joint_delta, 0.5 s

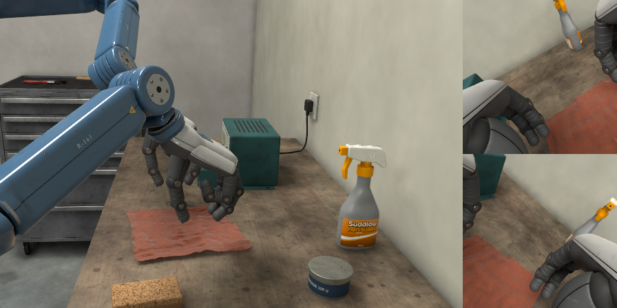R joints 47 30 -50 108 40 -80 35, 732 -40 95, -5 7 -100, 92 39 -1, 44, tips 21 34 176, 34 99 178, 9 99 178, -14 57 94, -30 55 85. L joints 100 41 -120 125 43 -73 115, 663 142 96, 3 -8 -100, -97 -26 -1, 46, tips 22 -32 176, 33 -99 177, 9 -98 178, -14 -57 93, -30 -55 84. Torso joints 468. Camera 762 -856 469, 3 95 -30, 100 -2 4

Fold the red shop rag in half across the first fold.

R472496485490469532503501t500500500i500500500m500500500r500500500l500500500 L462480491476460507523491t500494500i500501500m500502499r500500498l501499498
